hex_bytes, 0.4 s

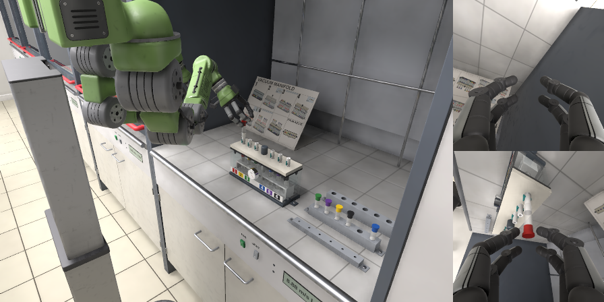R 73 445 1131, 62 75 -23, 36 0 93, 26, tips 18 -21 147, 18 21 147, -18 20 146, -18 -20 146. L -187 426 1403, 17 91 38, -91 0 41, 36, tips 19 26 147, 18 -26 147, -18 -26 147, -18 26 147. Base. Camera 695, 0 46 89, 100 1 0

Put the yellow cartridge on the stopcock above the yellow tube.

59C6CD898800800800CB380080080080080080080081080D8007EE7FE800800800800800800B5F800800800800800800800800800800800800800800800
